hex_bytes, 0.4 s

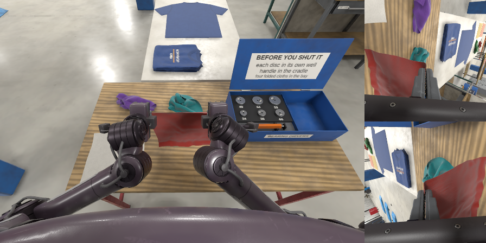R 99 471 348, -5 64 77, 4 77 -64, 2. L -119 473 347, 4 64 76, 3 -77 64, 1. Base. Head 0 56. Camera 750, 0 83 56, 100 0 0

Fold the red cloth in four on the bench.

800800800800800800F6F800800800800800800FF4800800800800800
